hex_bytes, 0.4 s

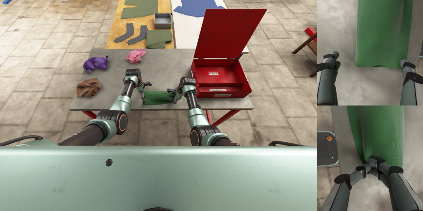R 106 756 434, -24 96 12, 3 -11 99, 0, tips 0 -7 146, 12 4 147, -12 6 147. L -102 746 479, 17 98 10, 1 10 -99, 126, tips 0 75 146, 12 -74 147, -12 -74 147. Base. Head 0 63. Camera 1637, 0 89 45, 100 0 0

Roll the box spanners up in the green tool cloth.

800800800800800800FFF8008008008008008008008008007EB80987E800800800000800800800800800800800800800800800800800800
